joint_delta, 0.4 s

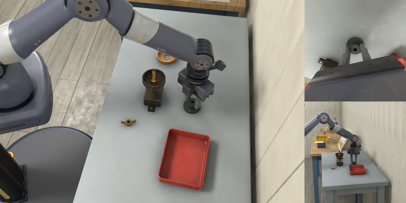R joints 15 64 57 0 59 -43, 627 -154 32, 0 0 -100, 47 -88 0, 33. Torso joints 528. Camera 339 -721 904, 15 56 -81, 96 -26 -1

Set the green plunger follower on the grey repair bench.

R499498506499492501513
